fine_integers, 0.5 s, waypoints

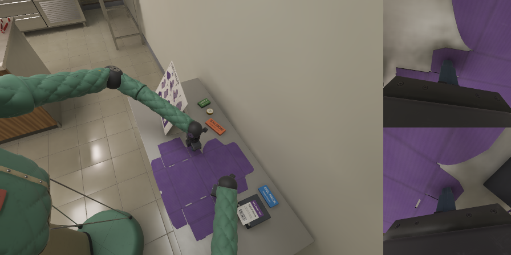R 792 -158 815, 0 0 -100, 72 -70 0, 0. L 786 170 815, 1 0 -100, 2 -100 0, 0. Base. Camera 529 -328 1814, 25 53 -81, 91 -41 2
79238,-15838,81498,28896,12254,62,0,78619,17009,81510,-31410,-262,-133,0,0,0,0

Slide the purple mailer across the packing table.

70659,-16211,81210,28953,12130,41,0,70384,16666,81300,-31416,-125,-112,0,8,-4,-2
